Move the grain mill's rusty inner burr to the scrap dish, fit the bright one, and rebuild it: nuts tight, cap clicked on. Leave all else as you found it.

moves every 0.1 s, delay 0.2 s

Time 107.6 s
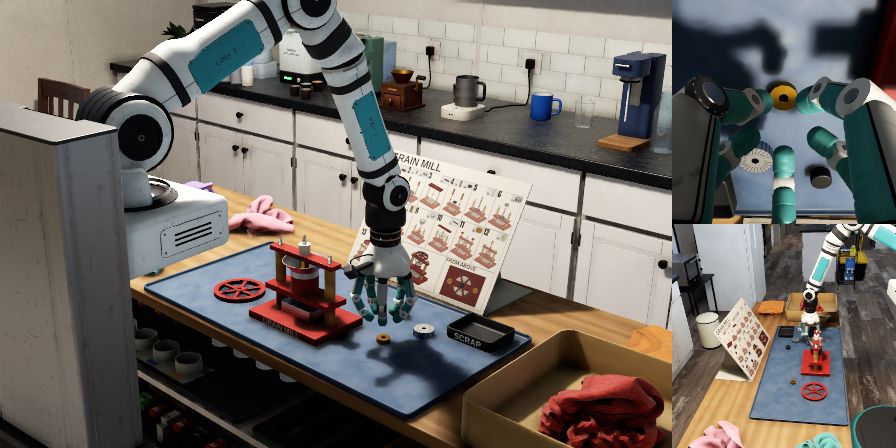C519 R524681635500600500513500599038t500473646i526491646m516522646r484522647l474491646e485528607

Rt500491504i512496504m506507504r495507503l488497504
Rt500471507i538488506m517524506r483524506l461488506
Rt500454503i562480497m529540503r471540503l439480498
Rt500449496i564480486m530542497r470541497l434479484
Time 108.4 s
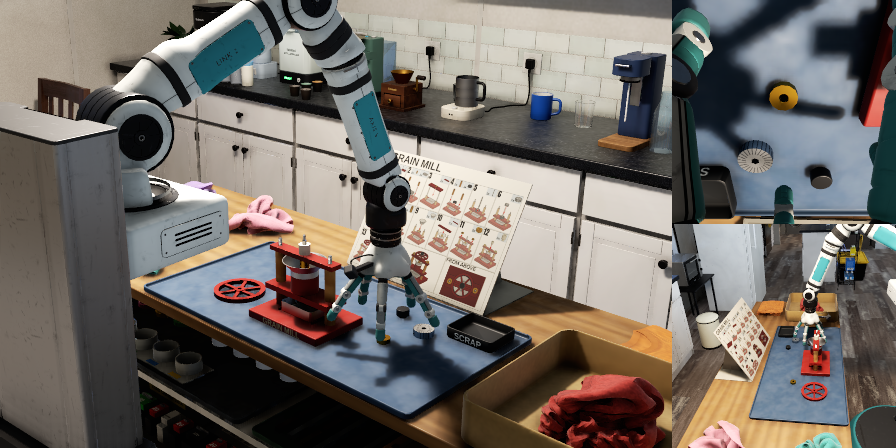C519 R524681635500600500513500599158t500412648i603466637m551570649r449570648l398467638e485528607

R500498499l493497494
R500495499
R500492499i502499498
R499488499i502499498
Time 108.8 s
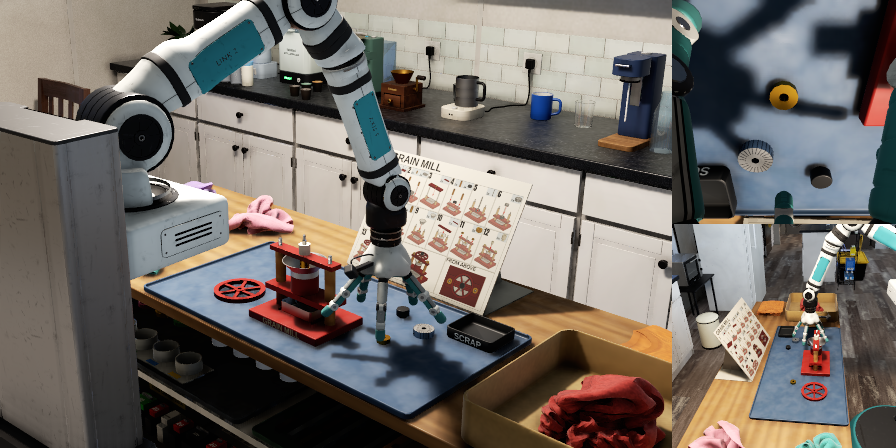C519 R525680635500600500513500599158t500409647i609464632m553573647r447573647l387463629e485528607

R499484499
R499480499i504499496l499500499
R499478499
R500477499
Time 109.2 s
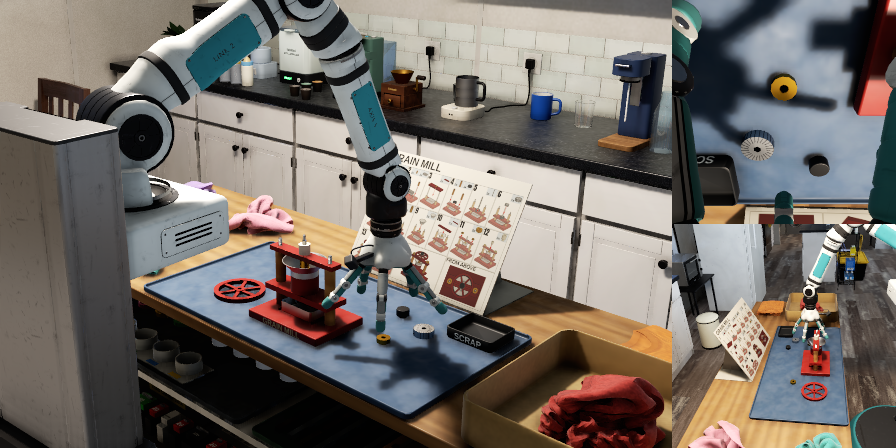C519 R525675635500600500513500599158t500409647i609464633m553573647r447573647l388463630e484525606

R500476499i503499498
R500476499
R500476500i503499497
R499476499
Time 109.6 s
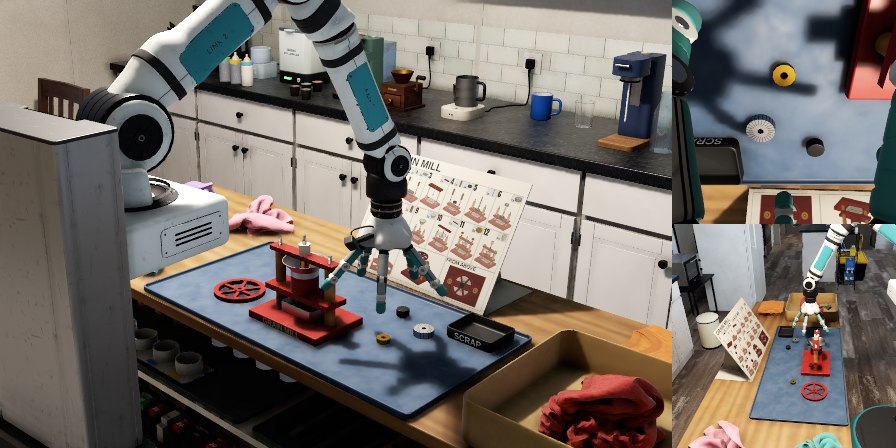C519 R525666635501600500513500599158t500409647i610464631m553573647r447573647l389464631e480518603

R499475499
R498476500500502501500
R497476501500503500500t500502500m499499499r501499499
R493478503500504500500t500506500m497496499r503496499
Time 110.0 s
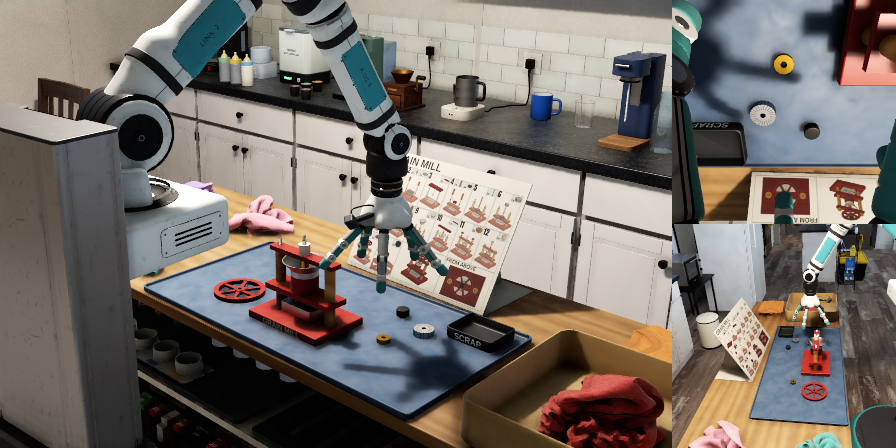C519 R524655635500600500513500599158t500409647i613463629m553573647r447573647l389464631e475511600

R488481506500506500500t500509500m495493500r505493500
R485485508500507500500t500510500m495492500r506492500
R483487509500507500500t500510500m494492500r506492500
R482490509500508501500t500507500m494492500r506492500
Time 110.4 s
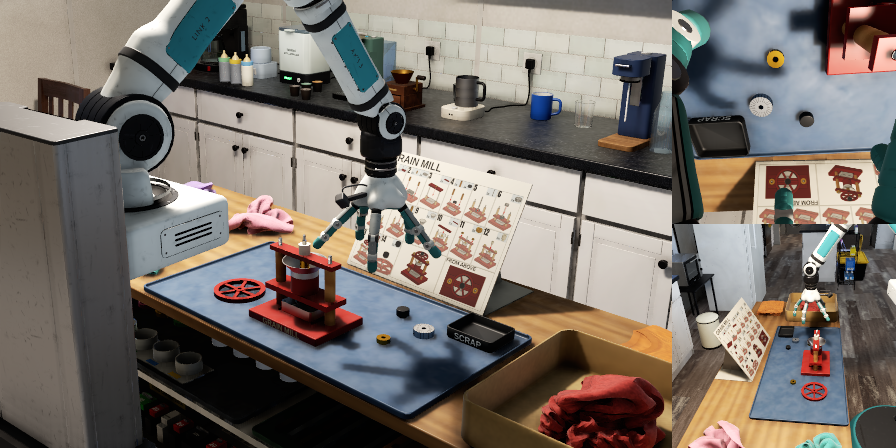C519 R521647637501600500521500598149t500418647i613463629m548567647r451567647l389464631e470506598

R482491509500508501500t500506500m494492500r506492500
R483493509500508500500t500505500m494491500r506491500
R483494509500508500500t500506500m494491500r506491500
R483495509500508500500t500507500m494491500r506491500
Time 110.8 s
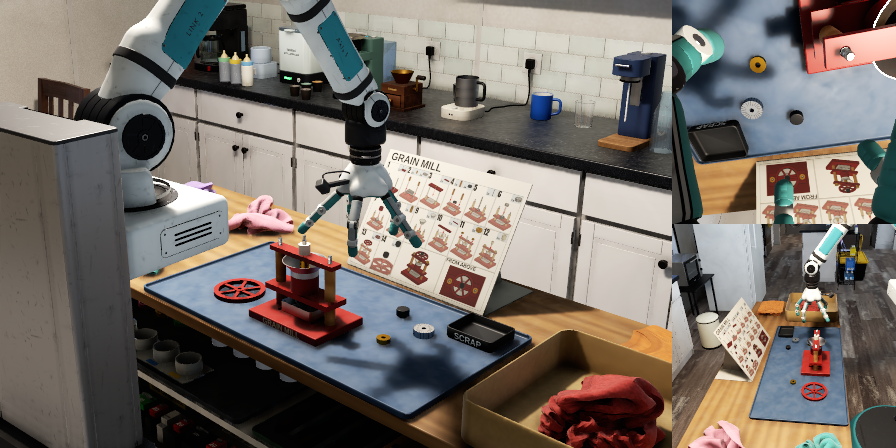C519 R514643642500600500532500595125t500428647i613463629m541556647r459556647l389464631e464503598

R484495509500508500500t500508500m493491500r507491500
R484496508500508500500t500508500m493491500r507491500
R483497508500508501500t500508500m493491500r507491500
R483497509501508501500t500508500m493491500r507491500
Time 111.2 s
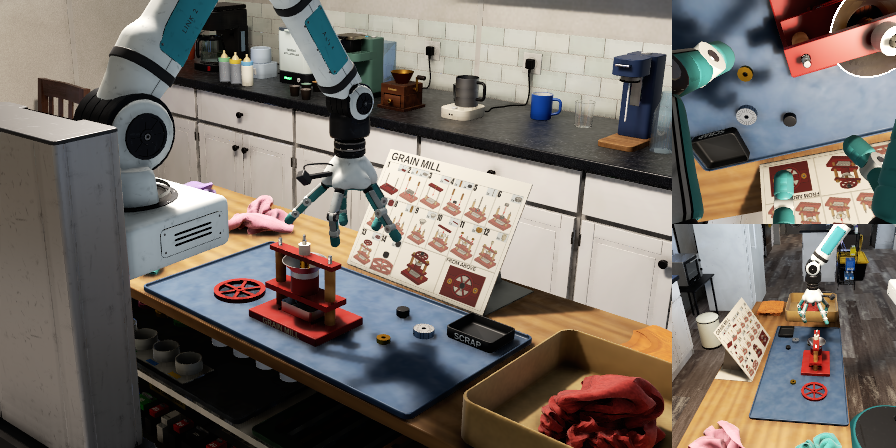C519 R506641647501600500545500590098t500438647i613463629m532544647r468544647l389464631e459500600

R484497509501508500500t500508500m493491500r507491500
R483497509500508500500t500509500m493491500r507491500
R482497510500508500500t500510500m497495500r504495500
R481498510500508500500t500511500m497495500r504495500
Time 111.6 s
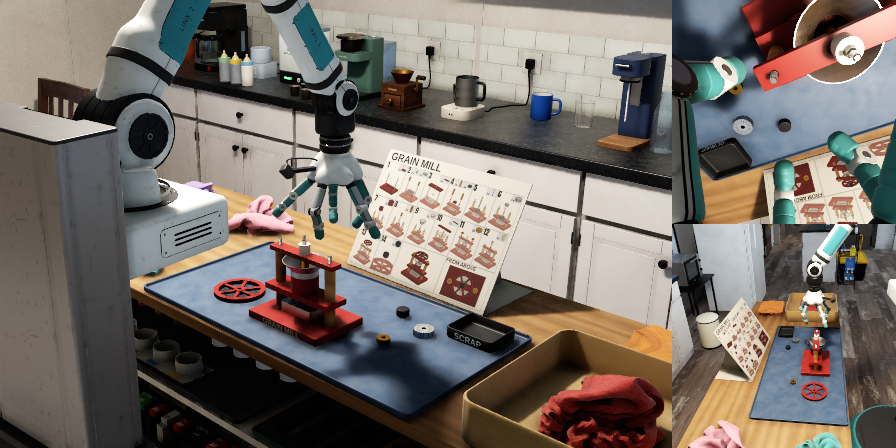C519 R499640651500600500554500584076t500447647i613463629m525535647r475535647l389464631e456500601

R481500510500507500500t500511500m497496500r503496500
R481501509500506501500t500506500
R483502509501506501500t500506500
R486504507501505500500t500503499m498498499r501498499l499500499
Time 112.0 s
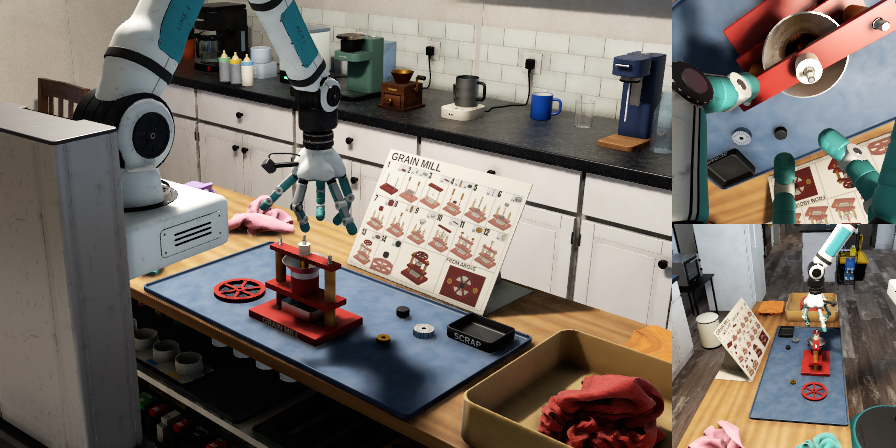C519 R491640656501600499563500578057t500461647i613463629m521529647r480529647l389464631e453499603

R489506505500503500500t500508497i497501503m496495497r504495497l501500500
R493507502500502500500t500502500i501500500m500500499r499500500l498499498
R497506501501502500500m501502501r499502501l496499496
R499503499i501500499l496499496
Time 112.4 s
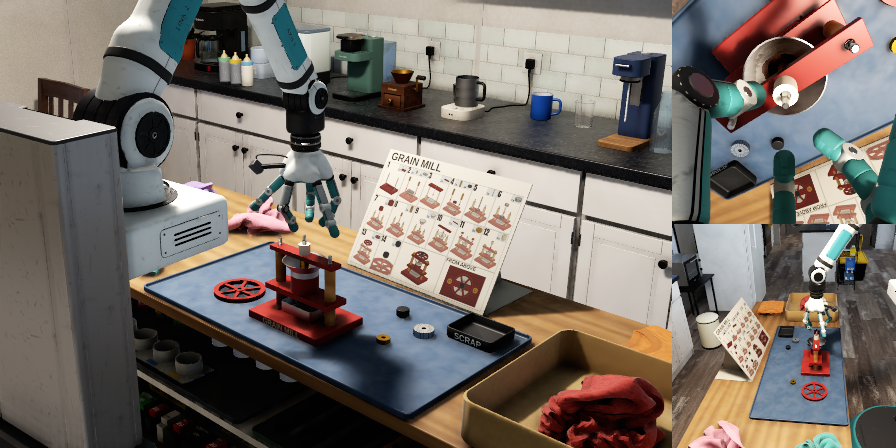C519 R485643659500600500568500573047t500468645i612464630m518525645r482525645l391464633e451500606

R500501498m501501501r499501500
Rl497499497
Ri502499498l498499498
hold
Rl497499497
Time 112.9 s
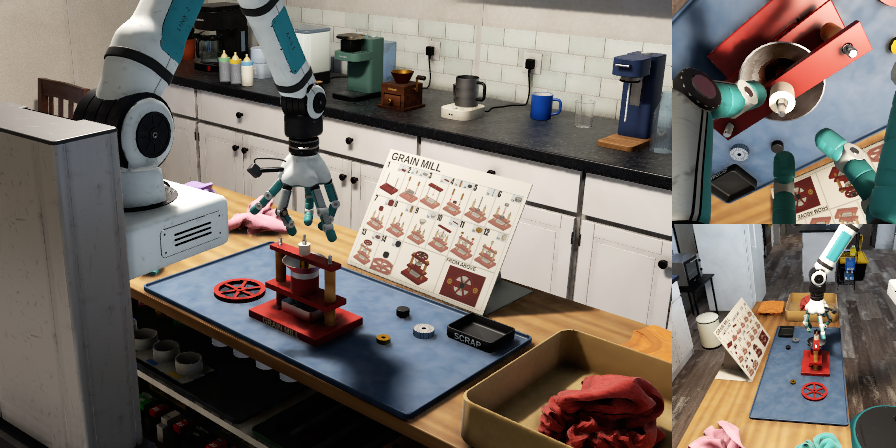C519 R485644659500600500569500573052t500466647i611464631m520527647r480527646l389464631e451501606

Ri500500499
R501498498
hold
hold
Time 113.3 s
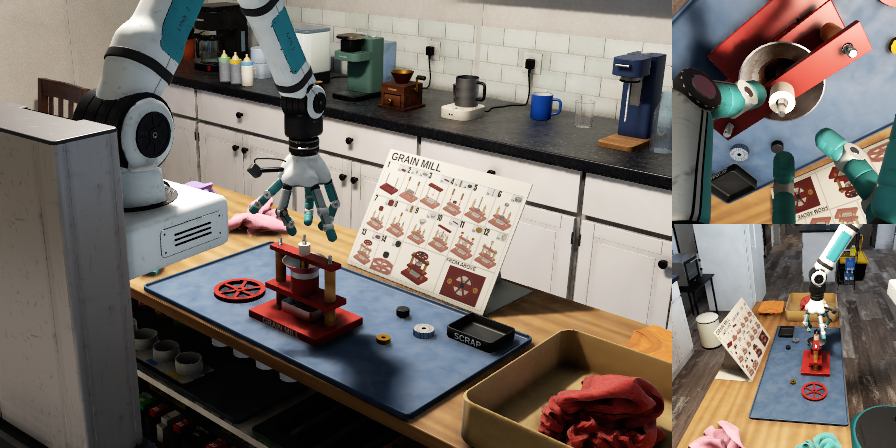C519 R485644659500600500569500573052t500466647i612463630m520527647r480527646l389464631e451501606

Ri500500501
hold
R500505499i500500501
R500516499
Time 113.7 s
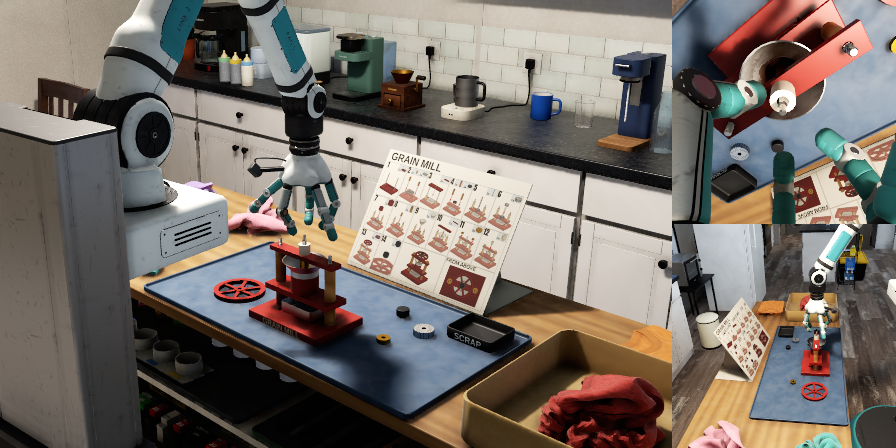C519 R485644659500600500569500573052t500466647i613463629m520527647r480527646l388464630e451501606

R500525499
R500529499500500500500i501500499
R500526498
R500518498
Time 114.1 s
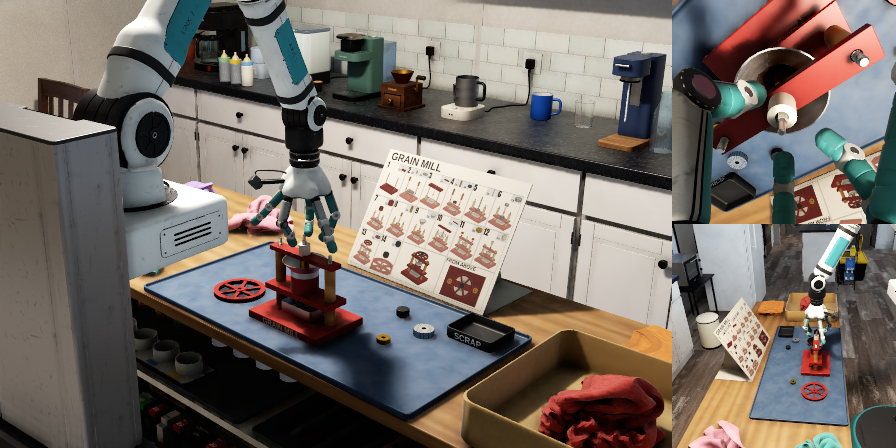C519 R485651659500600500569500573052t500466647i611464631m520527647r480527646l388464630e453504610

R500509498i502499498
R500503498
hold
Ri501500499
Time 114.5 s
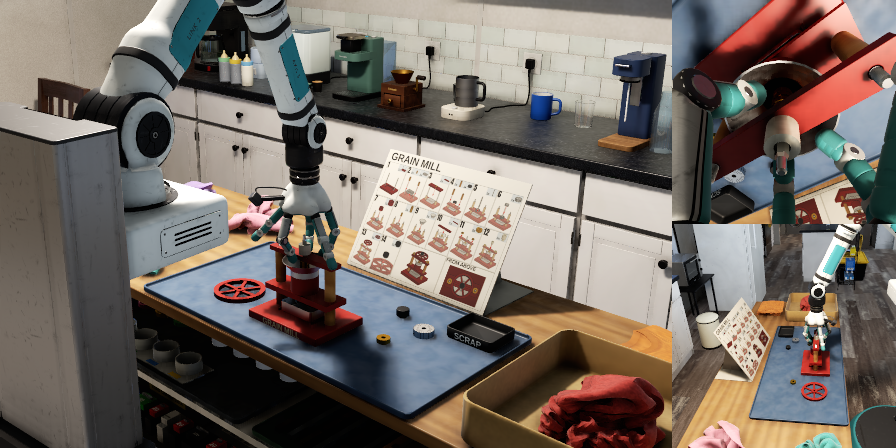C519 R485659659500600500569500573052t500466647i612464630m520527647r480527646l388464630e456509614

Rt500504500m498497500r502498500l499500499
Rt500505500m497496500r503496500
Rt500505500m497496500
Rt500505500m497495500r503496500
Rt500505500m497495500r503496500
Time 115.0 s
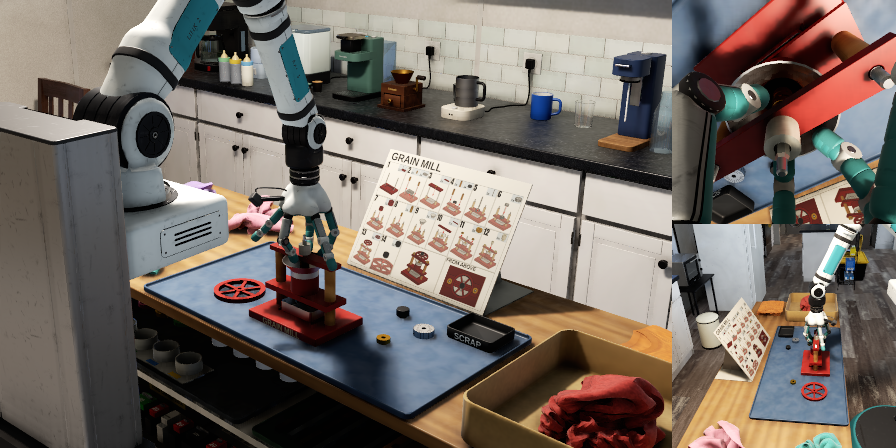C519 R485659659500600500569500573044t500471647i611464631m517524647r482524646l389464631e456509614

Rt500505500m497495500r503496500
Rt500505500m496495500r503496500
Rt500505500m496495500r503496500
Rt500501500m499499500r503496500
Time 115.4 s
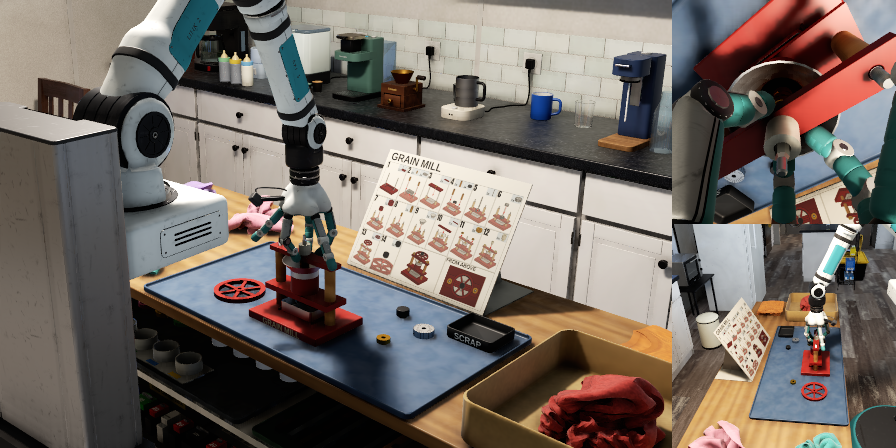C519 R485659659500600500569500573032t500477647i611464631m514519647r486520647l390464631e456509614

Rt500500499r502498500
Rt500506497i501500499m497495497r502497498
Rt500511495i498500502m495492495r503495496l501500501
Rt500514494i495501504m493490494r504492495l504501504
Ri493502506m494490495l507502505
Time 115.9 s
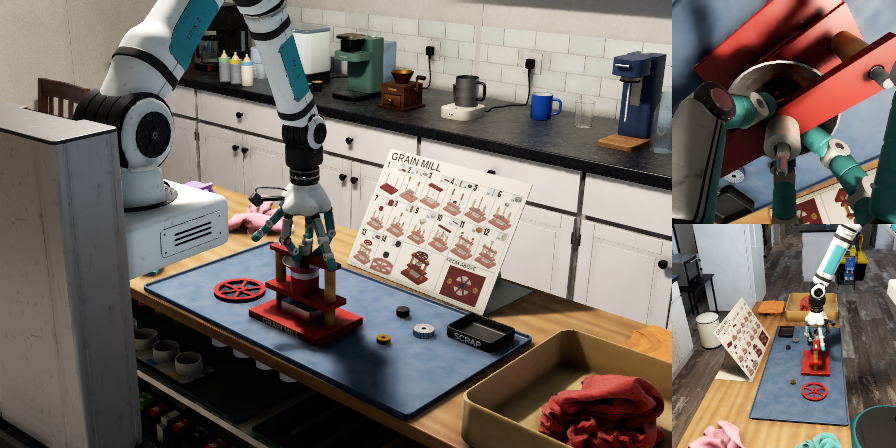C519 R485659659500600500569500573028t500478647i610464632m512518647r488518646l390464632e456509614

R500497499t500512494i494502505l507502506
R500494499i494502505m496490495l506502505
R500491498l506502504
R500487498
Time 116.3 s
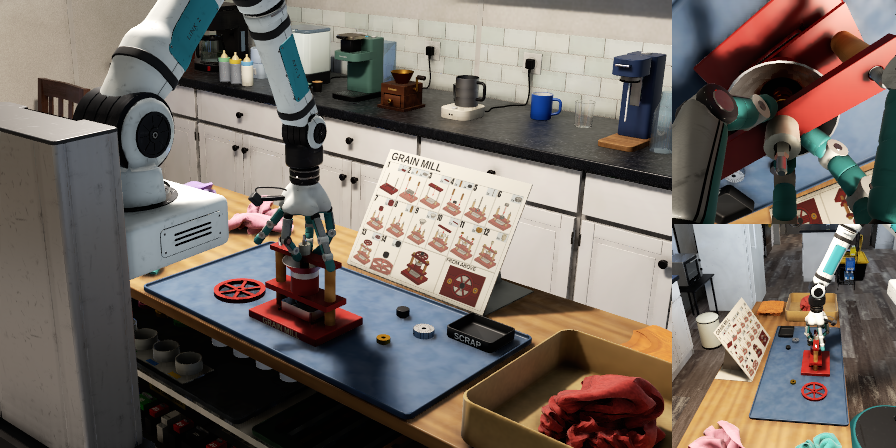C519 R485658659500600500569500573026t500479647i603466638m511518647r488518646l397467638e456508614

R500481498i498501501l501500501
R500473499
R500471499
R500475498i496501502m497489495r503492496
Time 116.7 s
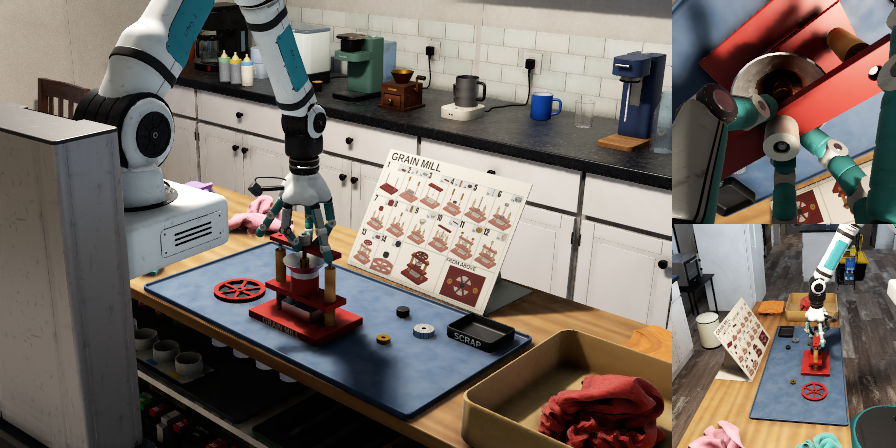C519 R485652659500600500569500573026t500479647i599468640m511517647r488518646l404469643e454506611

R501483498i495502503
R501492499i495502503
Ri495502503
hold
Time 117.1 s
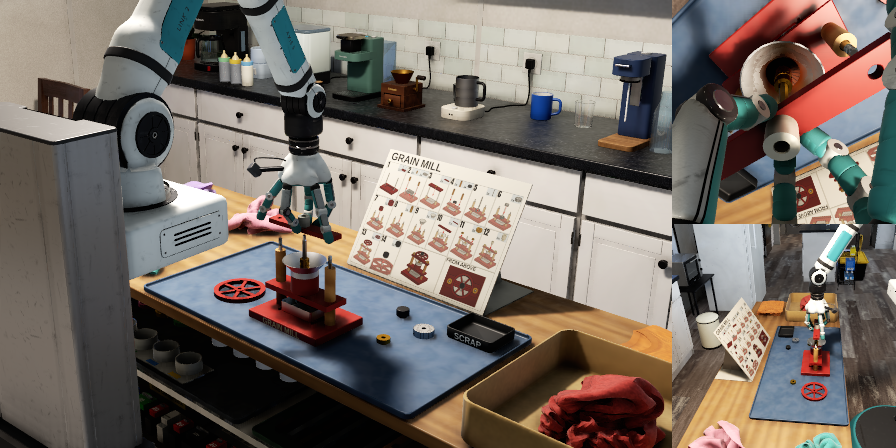C519 R485643659500600500569500573026t500478647i596469642m511517647r488518646l402468641e451500606

hold
hold
R506492505
R514488513m498489496r502492497
R524498524
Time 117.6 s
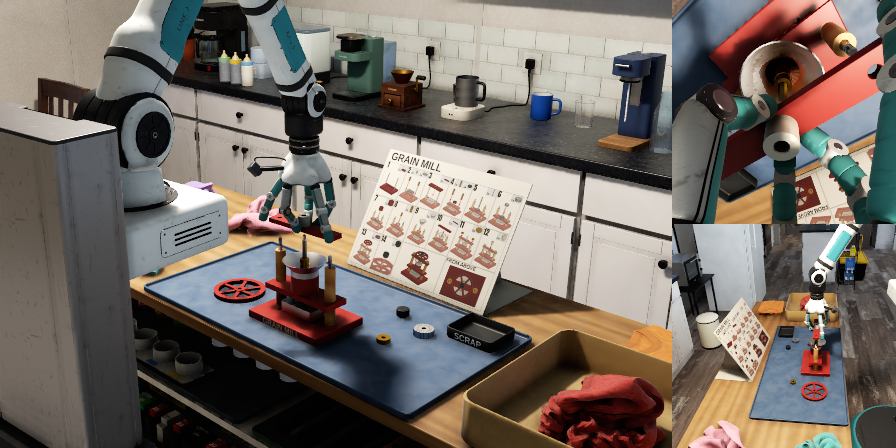C519 R485643659500600500569500573026t500478647i592470644m511517647r488518646l402468641e451500606

R530514531
R532526533
R530531531
R526537526
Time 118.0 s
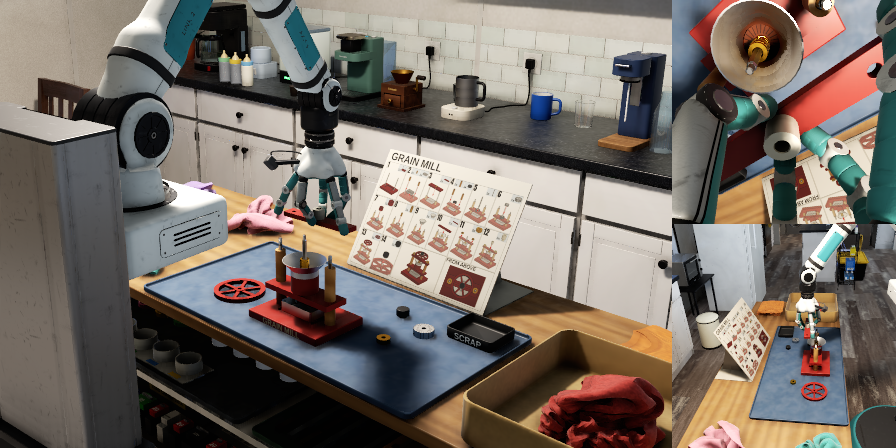C519 R494644669500600500569500573027t500478647i592470644m512517647r488518646l402468641e456506611

R522542522
R517547517r501491496
R514550514
R510552509
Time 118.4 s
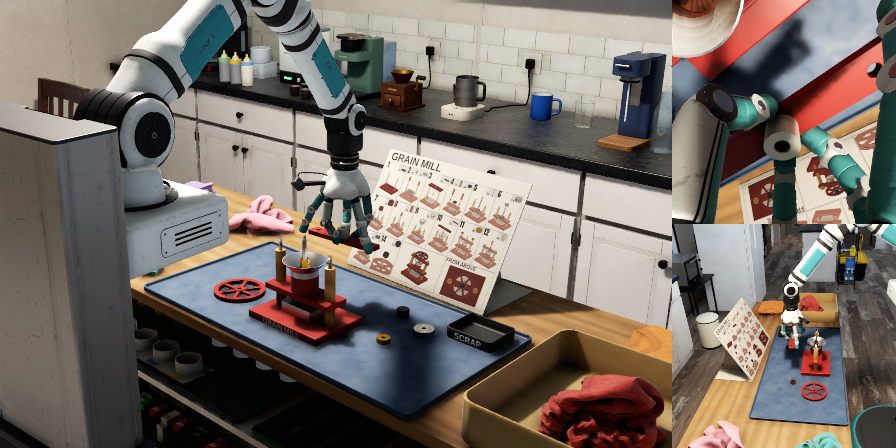C519 R506660681500600499569501573027t500478647i592470644m512517647r488518646l402468641e465523623

R507551506
R503545502
R501536500
R500524499
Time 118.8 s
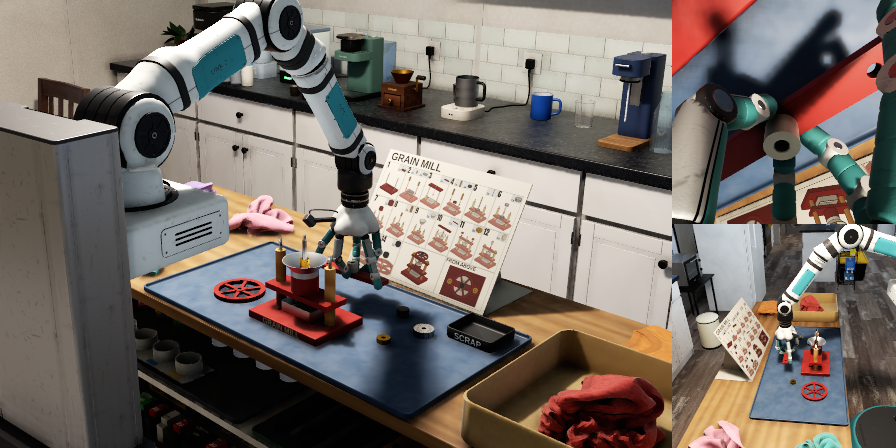C519 R511684686500600499569501572026t500478647i592470644m512517647r488517646l402468641e472547632

R500515499t500510496m498492497r501494498l499500499
R500507499t500503499m499497499r500498499l499500500
R500502498t500499500m500501500r500501500
Rm501501500
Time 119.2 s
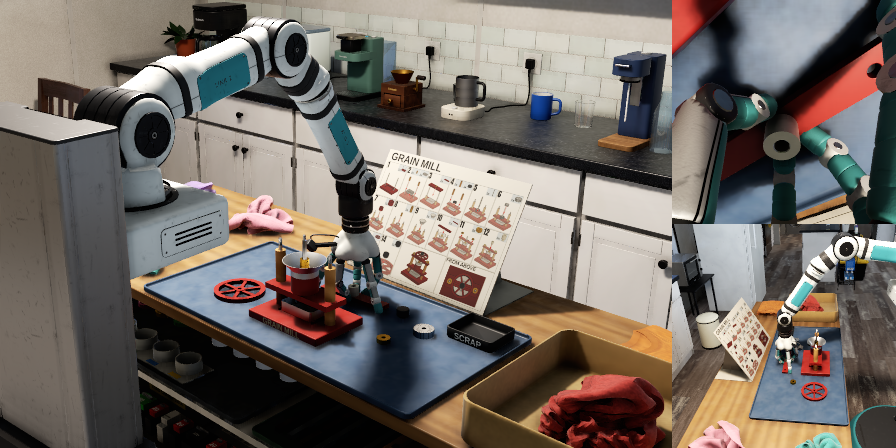C519 R511694686500600500569500573027t500478647i592470644m512517647r488517646l403468642e473553633

Rt500499500r499500500
Rt500499500m501501500r499500499l501500501
Rt500496500m503503500r497502499l500500501
Rt500492500i507498496m507508500r495506500l496498497
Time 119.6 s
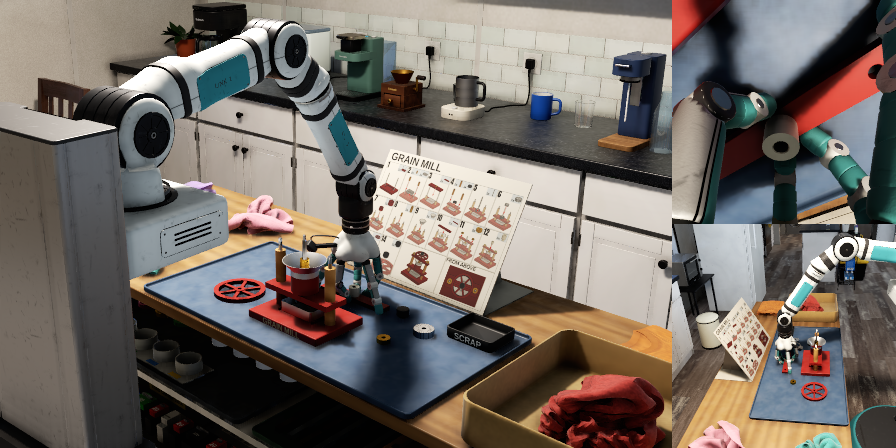C519 R511694686500600500569500573029t500477647i592470644m512518647r488519646l402468641e473553633

Rt500489500i512496492m508510500r494507500l493498495
Rt500489501i513496492m508510501r496505501l489497491
R499499498t500492501i512496491m506507501
R499493498t500496501i511496491m503503501l491497492
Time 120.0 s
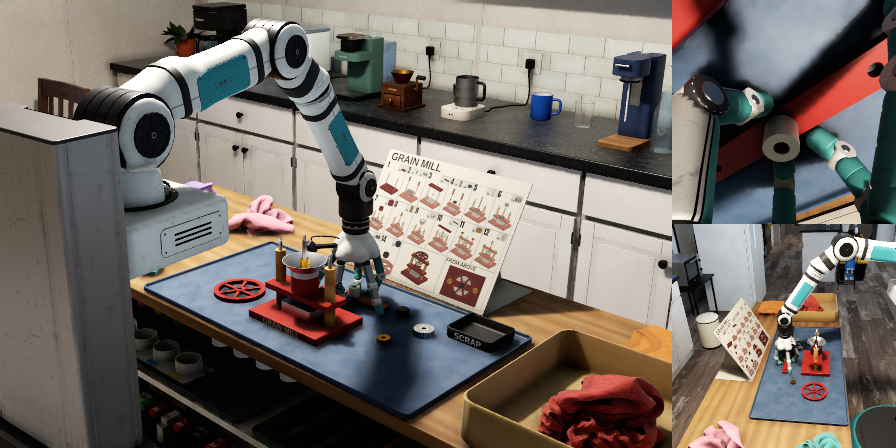C519 R511694686500600500569500572040t500472645i597469641m516523646r483523646l399467639e473553633

R499484498t500502500m499499500r500499500
R500474498t500508498i500500499m495494498r503496498l496499497
R500469498t500511496i495501504m493491497r505493497l502501502
R500472499t500500501i502499498m500500501r500501501l497499497
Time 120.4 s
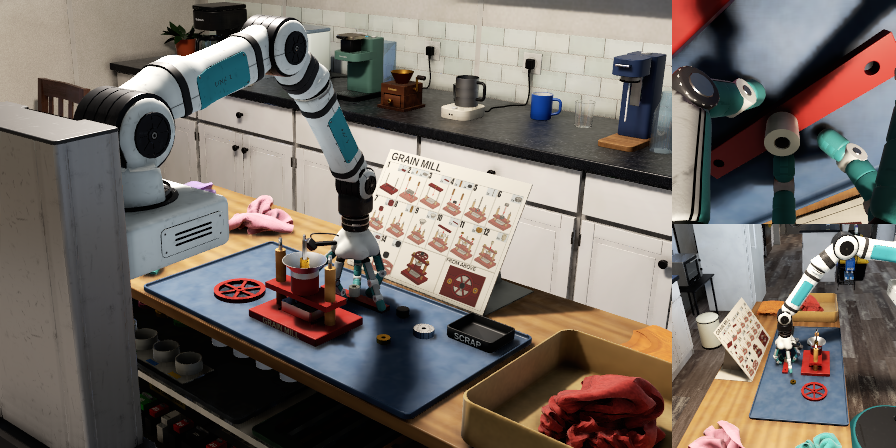C519 R511691686500600500569500573051t500466646i611464631m521528646r481525646l391465633e473550633

R500479499t500497501i504499497m501502501r499502501l497499497
R500489499t500496503m502503502r497504502
Ri501500499l497499497
hold
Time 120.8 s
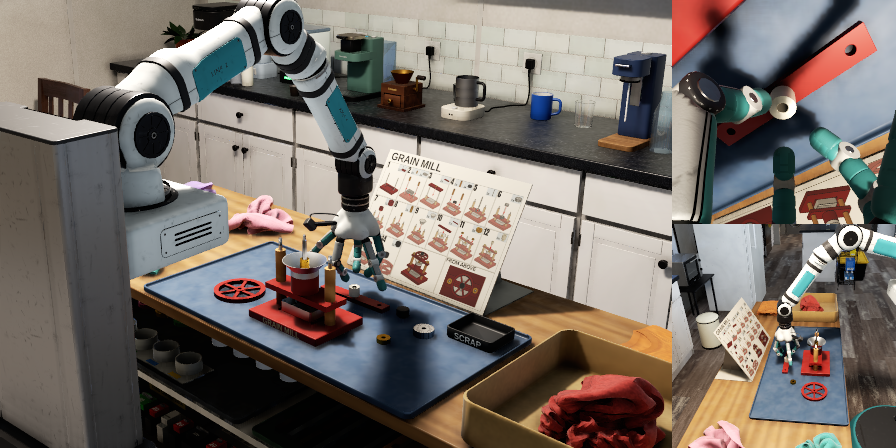C519 R511680686500600500569500573044t500470646i612463630m518525646r483524646l390464632e471541630

hold
Rt500499500i502499498l497499497
Rt500491503i499500501m505507503r495507503l501500501
Rt500474505i491503507m516522505r484522505l509503507
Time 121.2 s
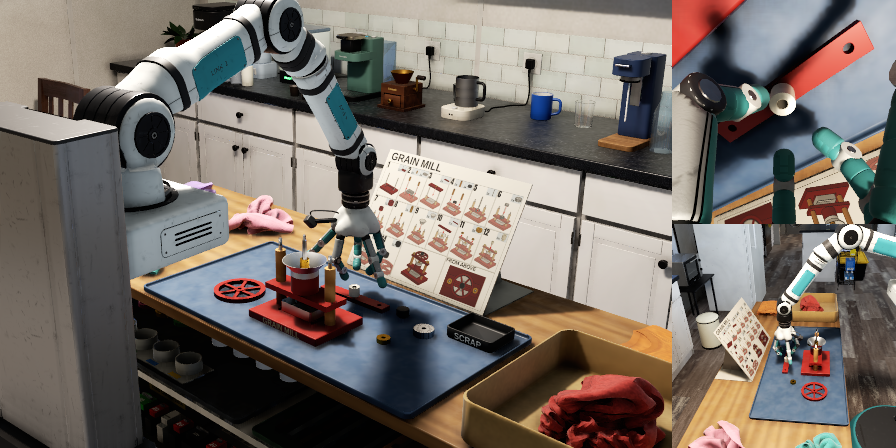C519 R511680686500600500569500573046t500469647i611464631m518525647r482525647l390464632e471541630

Rt500459503i480507513m525534503r477532503l515505510
Rt500458499i481506512m525534499r472539497l519506512
Rt500470495i484505508m519526495l517505508
Rt500483495m512516495r488516495l511503505
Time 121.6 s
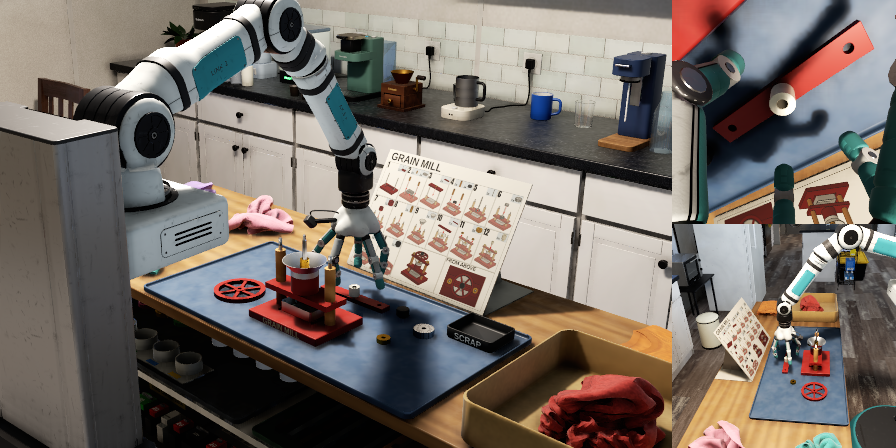C519 R511680686500600500569500573112t500435652i598468641m537552652r463550652l401468640e471541630

Rt500491497
Rt500496499
Rt500497499
R500497498t500505500i497501501m499499500r501499500l502501501
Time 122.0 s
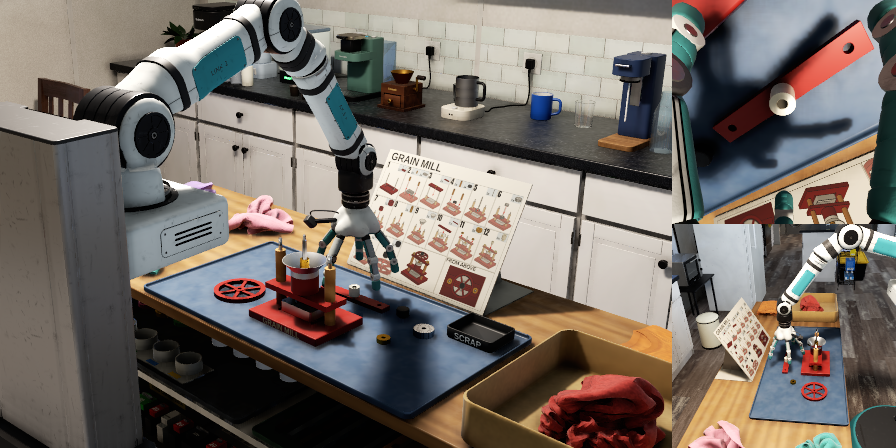C519 R511680686500600500569500573158t500410647i586472646m553572647r447572647l414472646e471541630

R500489498500498500500t500509500i494502501m497496500r503496500l506502500
R500478498500497500500t500511500i491503500m495493500r505493500l509503500
R500466498500494500500t500510500i490503500m494492500r506492500l510503500
R499458498500492500500t500507500i490503500m494492500r506492500l509503500
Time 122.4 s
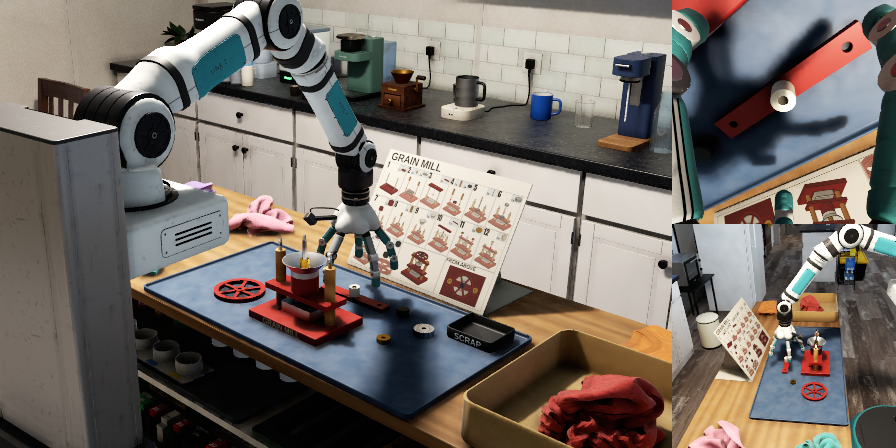C519 R511675686500600500567500574151t500419647i580474647m550568647r450568647l421474647e470538629

R498453497500490500500t500505500i490503500m494492500r506492500l509503500
R497453496500489501500t500504500i490503500m494492500r506491500l510504500
R496453494500488501500t500505500i490504500m494492500r507491500l511504500
R494454492499487500500t500506500i496502500m495493500r503496500l504501500
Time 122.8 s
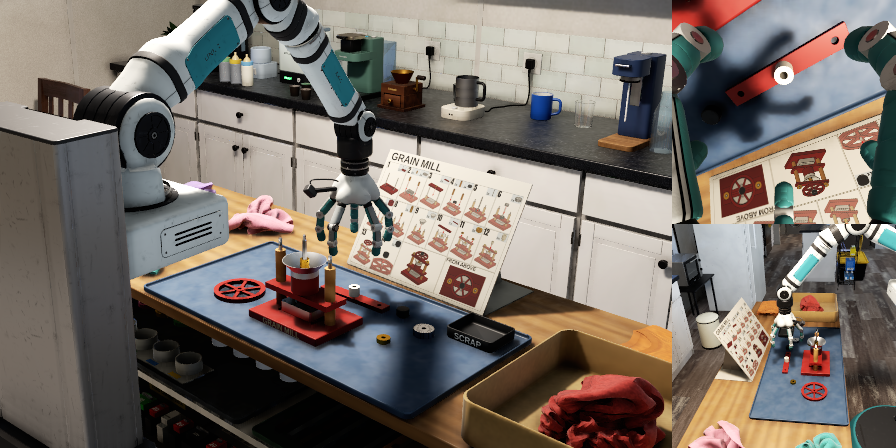C519 R510659686501600500558499582130t500426647i569478647m543559647r457559647l431477647e467528625

R491456488499487500500t500507500i496501500m498498500r503497500l504501500
R486461483500487500500t500507500i497501500m498497500r502497500l503501500
R480475477500488501500t500499500i495502500m498497500r503495500l506502500
R475490472500489501500i499500500m500500499r500499500l501500500
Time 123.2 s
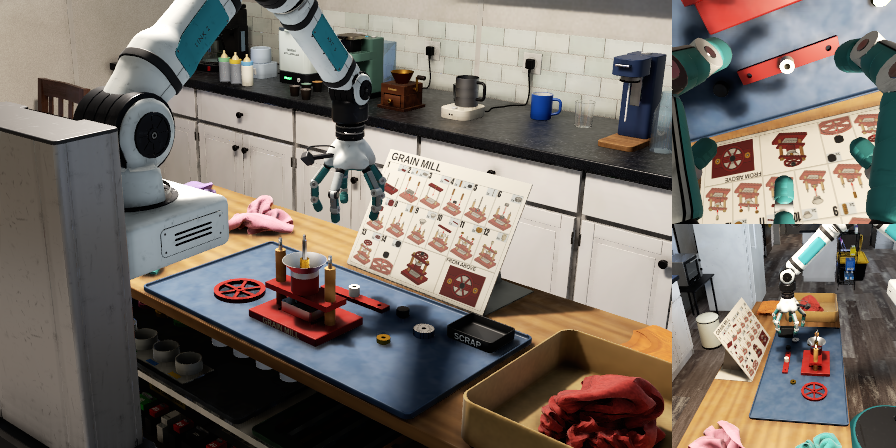C519 R507640682500600500541500591114t500434647i562480647m538552647r462552647l438480647e462515618

R472501468499489500500t500501500i499500500m500499500r500499500l501500500
R470505466499489500500t500502500i498501500m499498500r501498500l502501500
R470508466500490500500t500507499i491503499m494492499r506493499l509503499
R473511469500491500500t500503500i501500500m500500499r500501500l499500500
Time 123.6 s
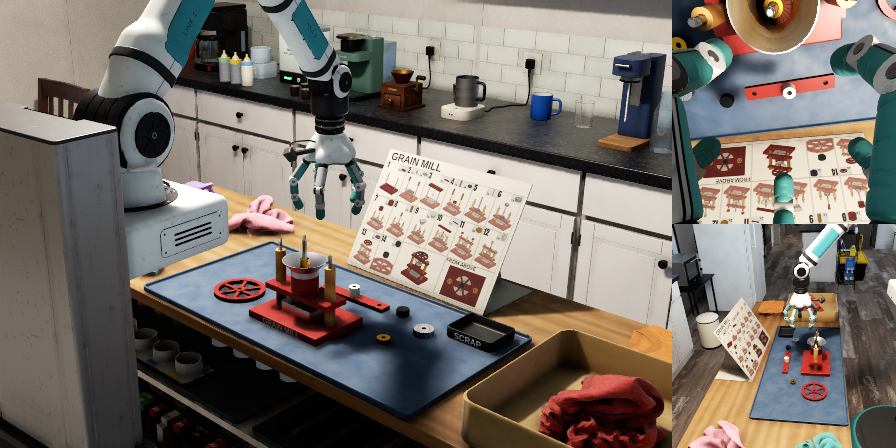C519 R496637670501600500525500597111t500434647i559481647m537551647r463550647l441481647e455505610

R481513477500494501500i503499500m501502500
R489514486500496501500
R495509493m501502500
hold
